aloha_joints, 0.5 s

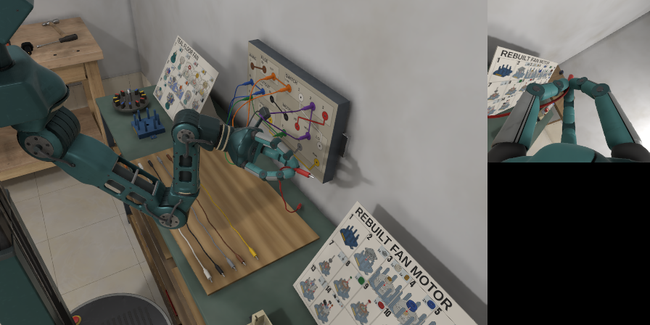R joints 31 43 132 3 -103 67, 509 -345 1252, 43 -90 -1, -79 -38 49, 3, tips 0 -9 153, 8 4 153, -10 6 153. Torso joints 624. Base. Camera 120 -834 1766, 38 67 -63, 88 -48 2
[0.547, 0.747, 2.304, 0.053, -1.803, 1.167, 0.02, 0.000, -0.009, 0.153, 0.008, 0.004, 0.153, -0.010, 0.006, 0.153, 0.624, 0.000, 0.000, 0.000]

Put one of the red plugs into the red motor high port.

[0.602, 0.925, 2.273, 0.144, -1.894, 1.131, 0.00, 0.000, -0.008, 0.152, 0.005, 0.003, 0.152, -0.008, 0.005, 0.152, 0.625, 0.000, 0.000, 0.000]
